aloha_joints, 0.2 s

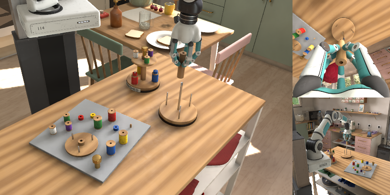R joints -31 46 66 0 68 9, 639 344 251, 0 0 -100, 93 37 0, 20, tips 0 -19 146, 18 -6 147, 10 14 147, -10 14 147, -17 -6 147. Torso joints 724. Base. Camera 1370 -234 754, -69 41 -59, 48 88 5
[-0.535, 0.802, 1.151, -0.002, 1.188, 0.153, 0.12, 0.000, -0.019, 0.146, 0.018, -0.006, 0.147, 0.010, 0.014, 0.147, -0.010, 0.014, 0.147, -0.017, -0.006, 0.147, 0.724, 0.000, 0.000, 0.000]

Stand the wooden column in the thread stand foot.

[-0.549, 0.830, 1.130, 0.002, 1.179, 0.166, 0.03, 0.000, -0.009, 0.141, 0.003, -0.001, 0.139, 0.003, 0.002, 0.139, -0.002, 0.002, 0.139, -0.001, -0.002, 0.138, 0.724, 0.000, 0.000, 0.000]
